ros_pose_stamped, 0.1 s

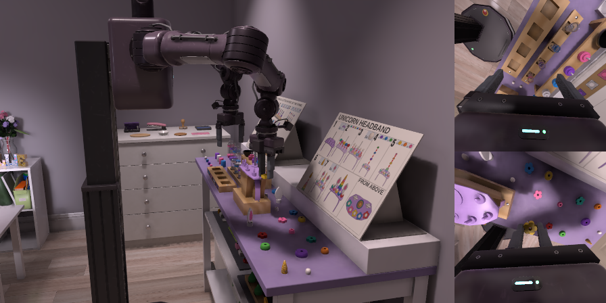R 409 -205 164, 0 0 -100, 44 -90 1, 27. L 384 218 182, 0 0 -100, 86 51 0, 110. Base. Camera 57 -1337 514, 19 95 -23, 98 -20 -1
right_pose: {position: {x: 0.4088, y: -0.2048, z: 0.1635}, orientation: {x: 0.974, y: 0.226, z: 0.001, w: 0.003}}
right_gripper: {position: 0.0271}
left_pose: {position: {x: 0.3843, y: 0.2179, z: 0.1817}, orientation: {x: -0.496, y: -0.869, z: 0.001, w: 0.002}}
left_gripper: {position: 0.1100}
base: {forward: 0.0000, left: 0.0000, turn_left: 0.000}

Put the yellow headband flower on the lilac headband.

right_pose: {position: {x: 0.3971, y: -0.1575, z: 0.1830}, orientation: {x: 0.968, y: 0.253, z: 0.000, w: -0.002}}
right_gripper: {position: 0.0002}
left_pose: {position: {x: 0.3844, y: 0.2177, z: 0.1817}, orientation: {x: -0.496, y: -0.869, z: 0.001, w: 0.002}}
base: {forward: 0.0000, left: -0.0002, turn_left: 0.000}
